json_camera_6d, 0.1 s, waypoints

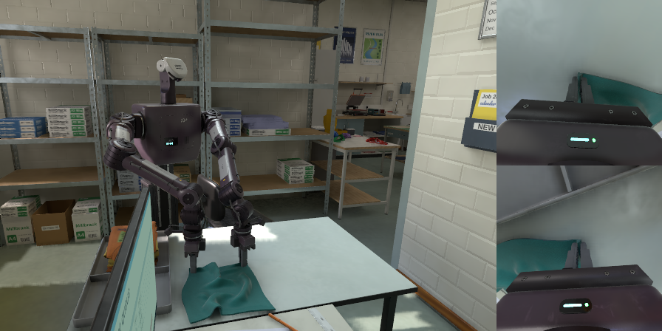R -200 378 1150, -1 98 20, -5 -20 98, 5. L -20 369 1197, 0 98 20, 48 18 -86, 5. Base. Camera 662, 2 -97 -24
{"right": {"position": [-0.200, 0.378, 1.150], "rotation": [-0.998, -0.002, -0.056, -0.055, -0.199, 0.978], "gripper": 0.005}, "left": {"position": [-0.020, 0.369, 1.197], "rotation": [0.875, -0.100, 0.474, 0.485, 0.179, -0.856], "gripper": 0.005}, "base": [0.000, 0.000, 0.000]}

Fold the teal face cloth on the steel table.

{"right": {"position": [-0.202, 0.382, 1.151], "rotation": [-0.999, -0.001, -0.053, -0.052, -0.208, 0.977], "gripper": 0.004}, "left": {"position": [-0.021, 0.373, 1.200], "rotation": [0.876, -0.100, 0.472, 0.483, 0.181, -0.857], "gripper": 0.005}, "base": [0.000, 0.000, 0.001]}
